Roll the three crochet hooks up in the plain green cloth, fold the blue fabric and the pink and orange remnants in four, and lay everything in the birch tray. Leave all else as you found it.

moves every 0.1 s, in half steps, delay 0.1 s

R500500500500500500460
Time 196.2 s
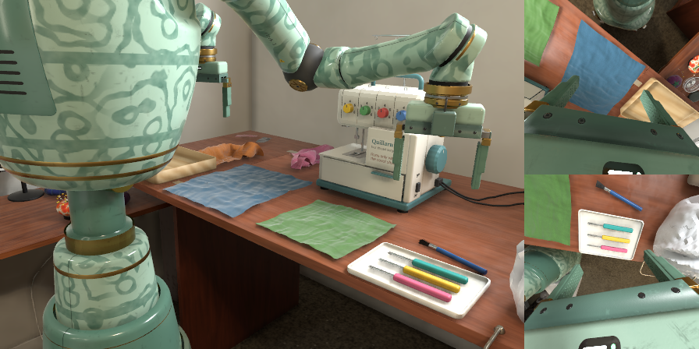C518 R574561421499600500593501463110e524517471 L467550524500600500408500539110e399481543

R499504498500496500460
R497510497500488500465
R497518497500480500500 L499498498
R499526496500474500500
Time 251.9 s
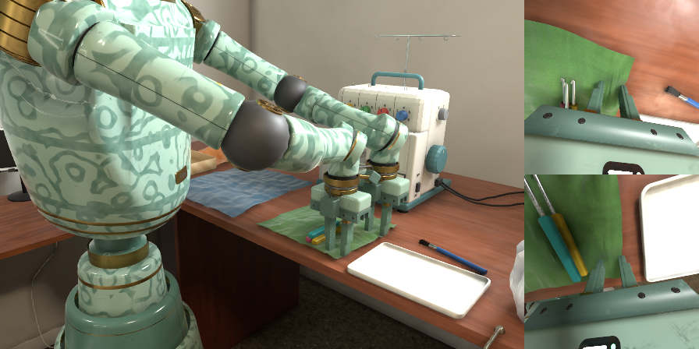C518 R540606449500600500571500430021e500533390 L567605469500600500571500430024e522537524

R500506500500500500496 L498506501500498500496
L498504501501498502496
R499504498500500500496 L498504501501500502496
L498506501500500500496
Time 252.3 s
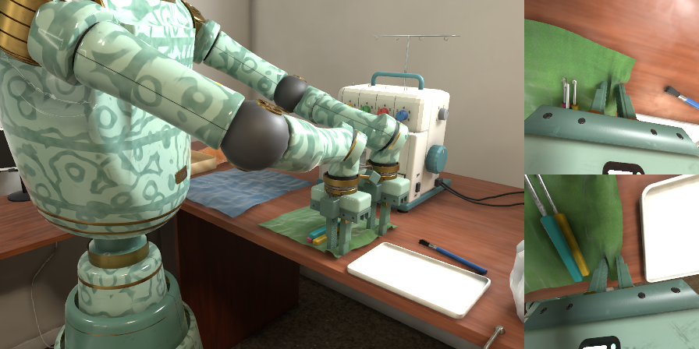C518 R540606449500600501572500430013e500533390 L567605469500600500572500430016e522537524

R500506497499500498496 L498506501500500500496
L498506504501500502496
R500506497498502501497 L500506503501500502497
L500506503501500502497
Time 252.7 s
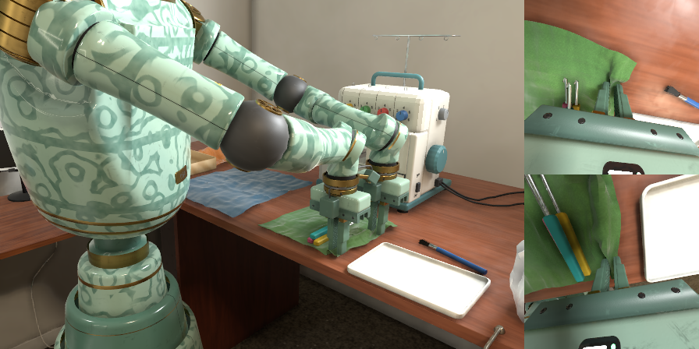C518 R540606449500600500571500430005e500533390 L567605469500600500572500430009e522537524

R499506498500500500497
L498506501502500499497
R499508498
hold
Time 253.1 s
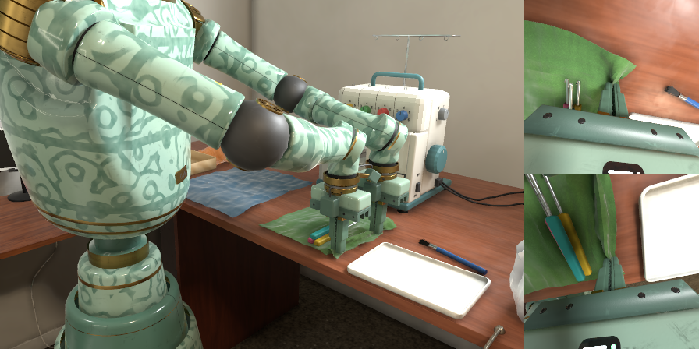C518 R540606449501600500571500430002e500533390 L567605469501600500572499430002e522537524

hold
R496504498498500501506
R496504498
R499506498
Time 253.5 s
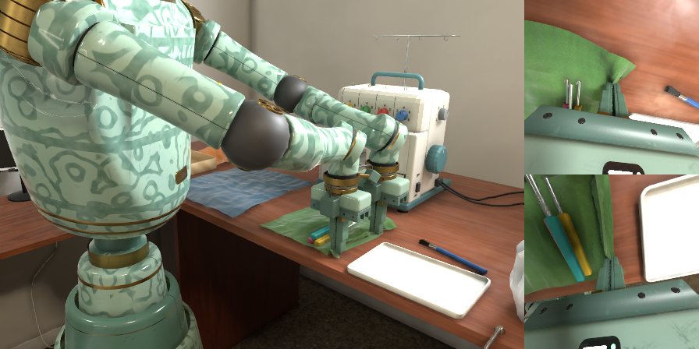C518 R540606449501600500571500430002e500533390 L567605469501600500572499430002e522537524

L500504503
hold
hold
R497506497 L498506501
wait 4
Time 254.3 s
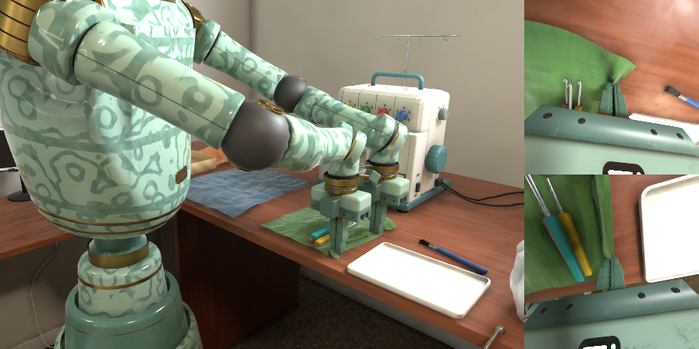C518 R540606449501600500572500430002e500533390 L567605469501600500572499430002e522537524

hold
hold
R497508497
L500504503
R497506497
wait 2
R496502498 L500500503500500500500
R494496500496500498500 L497494505499500498500
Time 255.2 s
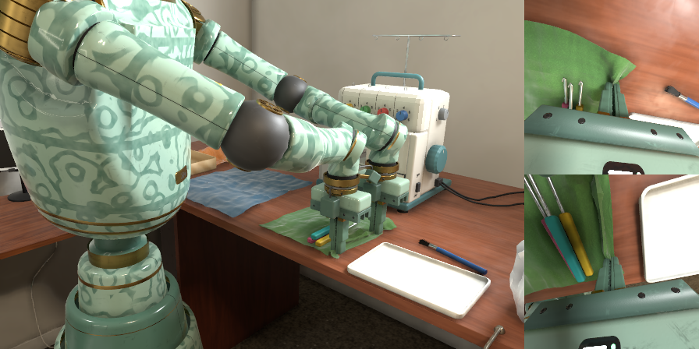C518 R540606449501600500571500430002e500533390 L567605469501600500572499430002e522537524

R493488504495500497500 L495484507495500497500
R491480505493502495500 L494478508493502495500
R492478506491502492500 L492478509492502491500
R492482506488500489500 L491482508490500488500
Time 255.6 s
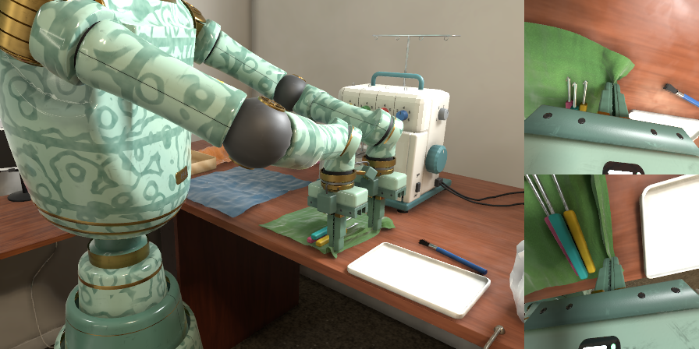C518 R539604449503600497571496430002e501532390 L566603470503600497571496430002e521537529

R491484508487500488500 L489482509487498488500
R491484508487500488500 L489484512487500488500
R491488511487500488500 L489486512487500488500
R491490511487500485500 L488488510487500488500
